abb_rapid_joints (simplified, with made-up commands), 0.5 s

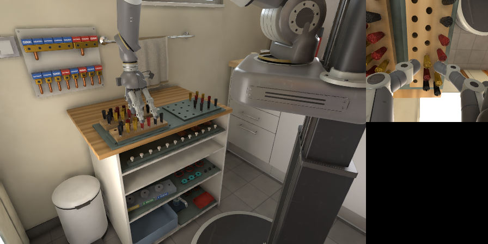R joints -27 58 -42 102 41 53 150, 589 -36 107, -4 3 -100, -88 48 5, 23, tips 0 -24 176, 30 116 164, 0 22 178, -30 115 165. Torso joints 870. Base. Camera 63 660 485, 36 -82 -45, -91 -40 1
MoveAbsJ [-27.2,58.0,-41.6,102.3,40.8,53.4,150.1], v10, fine, tool0;
g_MoveTo 23.0;
Set_thumb [0.0,-23.9,176.2];
Set_index [30.3,116.4,163.9];
Set_middle [0.0,22.3,178.3];
Set_ring [-30.3,114.7,164.8];
Set_torso [869.9];
Set_base [0.0,0.0,0.0];

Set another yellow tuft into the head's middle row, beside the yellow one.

MoveAbsJ [-16.1,56.1,-41.1,103.1,37.9,52.8,137.5], v300, fine, tool0;
g_MoveTo 26.0;
Set_thumb [0.0,-25.8,176.2];
Set_index [30.3,124.3,156.9];
Set_middle [0.0,23.6,178.3];
Set_ring [-30.3,124.1,157.4];
